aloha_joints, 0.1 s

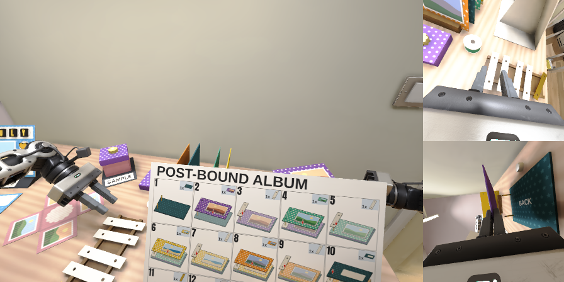R joints 63 70 -98 55 14 71 -40, 501 -417 892, 56 82 -15, 5 -21 -98, 4. L joints 76 47 -87 58 -47 87 -95, 495 247 879, -22 -70 -68, -97 21 10, 30. Torso joints 375. Base. Camera 130 -8 1274, 87 -8 -49, -9 -100 0
[1.330, 0.826, -1.526, 1.015, -0.818, 1.521, -1.655, 0.27, 1.107, 1.221, -1.712, 0.967, 0.246, 1.246, -0.703, 0.04, 0.375, 0.000, 0.000, 0.000]

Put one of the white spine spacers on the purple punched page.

[1.275, 0.827, -1.509, 0.965, -0.835, 1.505, -1.821, 0.27, 1.017, 1.158, -1.708, 0.803, 0.328, 1.379, -0.669, 0.00, 0.375, 0.000, 0.000, 0.000]
